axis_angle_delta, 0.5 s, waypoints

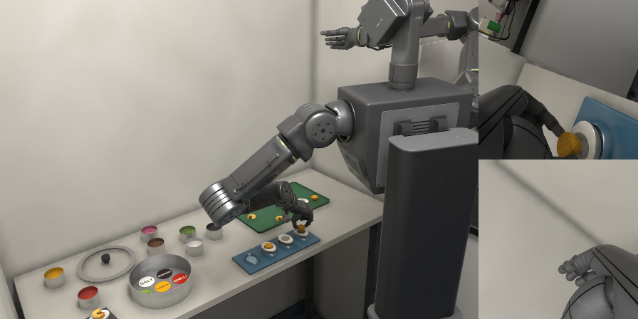R 502 17 655, 51 86 -2, 83 -50 -25, 81, tips 13 -10 103, 18 89 104, 3 90 105, -11 90 102, -24 88 86. L 323 162 55, 30 2 -95, -6 100 0, 12, tips 13 -23 104, 13 -57 105, 5 -37 58, -8 -34 51, -18 -34 46. Base. Camera -883 573 871, 90 -16 -40, -20 -98 -6

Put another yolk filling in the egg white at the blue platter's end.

right position: 0.0 0.0 0.0
left position: 0.1 0.0 -1.0; rotation: 0.50 -0.18 0.85 0.1; gripper: 1.5; thumb: 0.0 0.2 0.0; index: 0.0 -0.2 0.0; middle: 0.0 0.0 0.0; ring: 0.0 0.0 0.0; little: 0.0 0.0 0.0
base: 0.0 0.0 0.0
